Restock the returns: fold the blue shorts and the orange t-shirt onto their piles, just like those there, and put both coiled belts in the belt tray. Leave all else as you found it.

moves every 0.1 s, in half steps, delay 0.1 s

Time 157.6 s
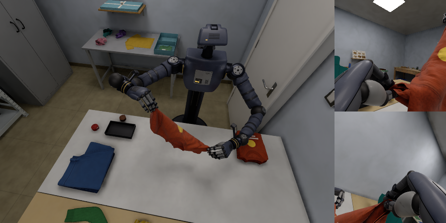C551 R487637372558571461557430458000t514541624i521551626m502547625r487547621l472548609e451674453 L566705351410543496528565571000t515461625i521449626m503452625r488453622l472451609e667712427

R475538506502508503500 L531444504496486481500
R484532505502508503500 L524450505497488482500
R488528504502506503500 L516452505498490484500
R492526503501504502500 L514454505498490484500
R494524502501504502500 L510456503496490485500
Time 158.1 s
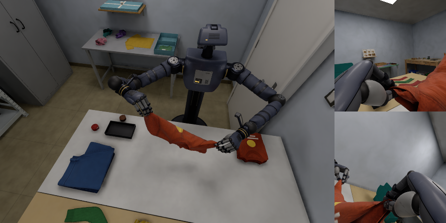C551 R481647373553574459556433452000t514541624i521551626m502547625r487547621l472548609e446680460 L573691351419556485530562572000t515461625i521449626m503453625r488453622l472451609e682681424

R496522501501506502500 L508458504496490485500
R496522501502506503500 L508454504498488484500
R496524501502506503500 L509446506497486482500e480370517
R497526502502506503500 L509440506496486478500e475374526
R495528504501508502500 L508434507496486478500
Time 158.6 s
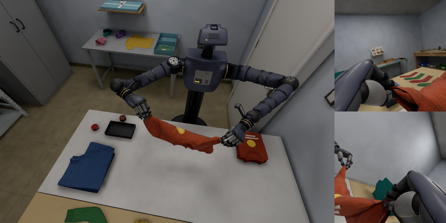C551 R480653373549576457555435448000t514541624i521551626m502547625r487547621l472548609e445683464 L576679352430567474530560574000t515461625i521449626m503453625r488453622l472451609e681647426

R497526502501508502500e490508523 L506428505496484478500
R497524502502506503500e491504522 L505434504497486480500e446384545
R497522502502506503500 L502442503496486481500e454412542
R500522500502506503500 L501448502497488482500e462438536
R503520498502506503500 L501446502498488484500e468450534
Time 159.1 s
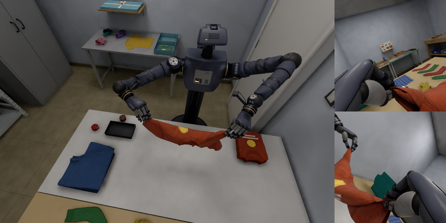C551 R479660374545578455553437443000t514541624i521551626m502547625r487547621l472548609e442685469 L578662353448577463531557576000t515461625i521449626m503453625r488453622l472451609e670617437

R503520500501506502500 L498444501498488484500e470456530
R504524502501506502500 L495440504497488482500e464454532
R506526501501506502500 L491434504496486481500e453450538
R512528499502506503500 L486428508497484480500e448452537
R516528498502506503500 L483428508497484480500e453464528
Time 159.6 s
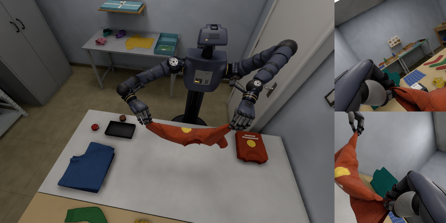C551 R480667373540579454551439439000t514541624i521551626m502547625r487547621l472548609e441688473 L578646353466583455531555578000t515461625i521449626m503453625r488453622l472451609e660604446

R520528497502508503500 L479430508497486480500e466480511
R525528496502508503500 L478432507497486480500e472492496
R529526496501506502500 L475432506496486481500e470496487
R529524496501506502500 L470432507496486481500e465498484
R528522497 L473440508497486482500e464500482
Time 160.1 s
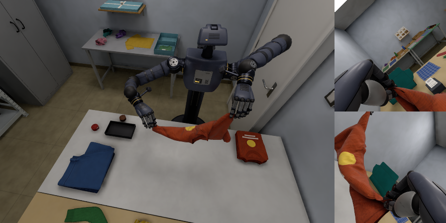C551 R486675372535581453548441435000t514541624i521551626m502547625r487547621l472548609e441689476 L572627355489586449530551580000t515461625i521449626m503453625r488453622l472451609e650598449

R520518497501504502500 L478456507498490487500e471502482
R513510498 L487472502498494491500e482502486
L496488501
hold
R501500502
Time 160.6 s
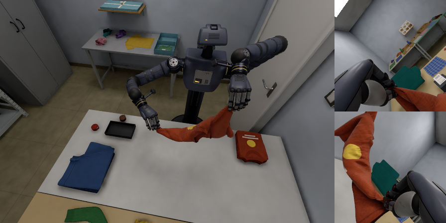C551 R490678372534582453547442433000t514541624i521551626m502547625r487547621l472548609e441690476 L568618356500585448529550582000t515460625i521449626m503453625r488453622l472451609e643598445

hold
hold
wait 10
Rt505533483i498479490m503491495l500501500
Rt503520491i499490496m502500498r499508502l498507501
Rt501494499i500513501m501517501r499521502l497519502
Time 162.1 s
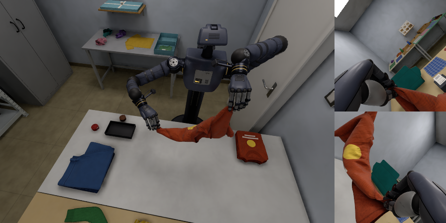C551 R490678372534582453547442433000t514541624i521551626m502547625r487547621l472549609e441690476 L568618356500585448529550582000t515460625i521449626m503453625r488453622l472451609e644598445

Rt500475500i500526500m500529501r500529501l498528501
Rt501470500i500526499m501531501r500521500l501523500
Ri500516498m501518499r502509499
Rt500490500i500508499m501507499r501507499l502507498
Rt500499500i500503500
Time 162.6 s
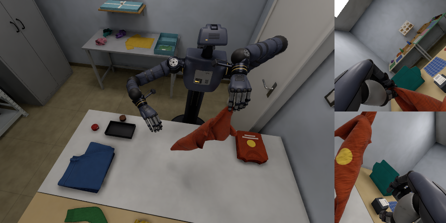C551 R490678372534582453547442433047t515516624i521576625m504579626r487575623l471578611e441690476 L568618356500585448529550582000t515460625i521449626m503453625r488453622l472451609e644598445

Rr500504499l501503499
Rt500501500
hold
hold
hold
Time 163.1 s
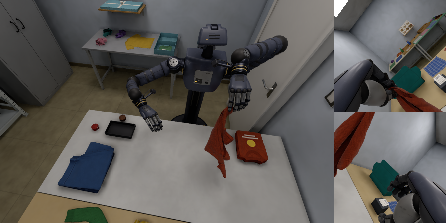C551 R490678372534582453547442433050t515514624i521579625m504579625r488579621l472582609e441690476 L568618356500585448529550582000t515460625i521449626m503453625r488453622l472451609e644598445

hold
hold
R502514516494494495500
R504528532486488488500
R503534540484484485500
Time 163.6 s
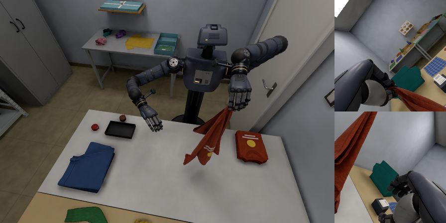C551 R490679373536580452548440435050t515514624i521579625m504579625r488580621l472582609e441691478 L568618356500585448529550582000t515460625i521449626m503453625r488453622l472451609e644598445

R503532540481484484500
R503532538481486484500
R504532535485486486500
R503520520491490492500
hold
